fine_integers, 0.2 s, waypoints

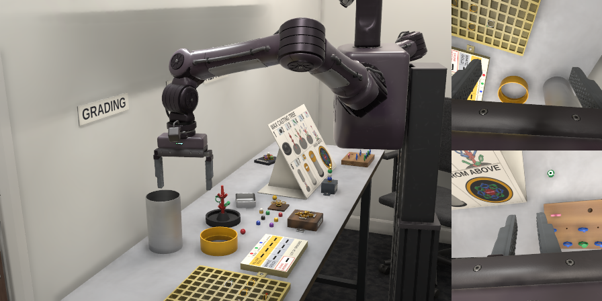R 87 -690 193, 36 10 -93, -26 -94 -20, 24. L 485 395 273, -1 0 -100, 100 0 -1, 110. Base. Camera 134 1566 696, 20 -94 -27, -98 -20 -2
8682,-68975,19272,-29080,4423,-5283,2383,48462,39460,27335,-22180,-22178,35,11000,0,0,0

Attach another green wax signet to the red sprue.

4491,-71935,15240,-30129,4274,-3270,2383,48459,39442,27337,-22181,-22179,42,11000,5,6,3
